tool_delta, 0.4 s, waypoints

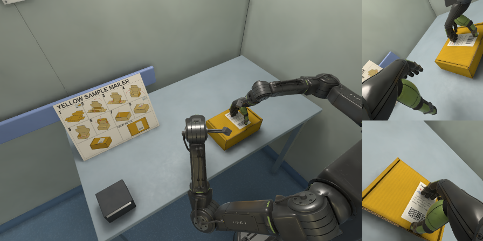R 246 800 703, 9 98 -18, -53 20 82, 72, tips 14 3 124, 21 90 126, 4 89 126, -12 91 122, -28 93 108. L 43 718 552, 1 99 15, -4 15 -99, 91, tips 15 6 125, 21 -100 125, 4 -100 125, -13 -100 121, -28 -97 106. Base. Camera 1687, -4 75 66, 100 5 0

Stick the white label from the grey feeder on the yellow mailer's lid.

R483489468500499498511t501495500i500506500m500507499r500505500l500504498 L500500500500500500501t501501500m500500500r500500500l499498499 B500500500
